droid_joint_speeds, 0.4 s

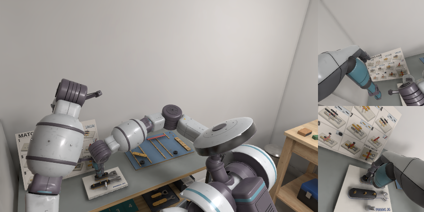R joints 142 -4 -97 87 74 -102 120, 709 252 66, 0 -1 -100, 85 -53 0, 0, tips 21 50 153, 34 66 155, 9 64 153. L joints 145 68 -54 106 82 -96 38, 659 397 449, 24 -8 -97, -97 -4 -24, 119, tips 22 14 152, 30 -130 154, 6 -130 154. Torso joints 270. Base. Camera -164 690 884, 64 -65 -40, -70 -71 3

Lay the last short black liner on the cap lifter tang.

[-0.03, 0.00, -0.02, 0.01, -0.04, 0.03, -0.01, 1.00, 0.000, 0.000, 0.000, 0.000, 0.000, 0.000, 0.000, 0.000, 0.000, 0.00, 0.00, 0.00, 0.00, 0.00, 0.00, 0.00, 0.00, 0.000, 0.000, 0.000, 0.000, 0.000, 0.000, 0.000, 0.000, 0.000, 0.000, 0.000, 0.000, 0.000]
